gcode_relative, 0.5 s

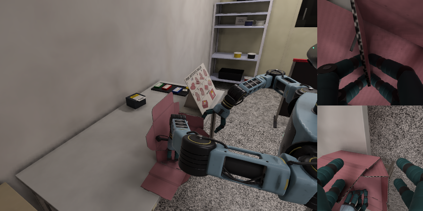R 438 -152 929, 45 23 -86, -89 2 -46, 78, tips 19 -47 131, 19 47 131, -19 47 131, -19 -50 131. L 537 96 839, 11 6 -99, 47 -88 0, 0, tips 19 2 128, 19 -10 128, -19 -6 130, -19 3 130. Base. Camera 201 662 1501, 51 -72 -48, -83 -56 -5

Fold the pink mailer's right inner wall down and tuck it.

T1 G91 G1 X18.8 Y48.1 Z-22.1 A-6.2 B-1.9 C-0.4 S78.8
T1 M100 (ring) 0.0 1.4 -0.1
T2 G91 G1 X0.2 Y0.5 Z-0.2
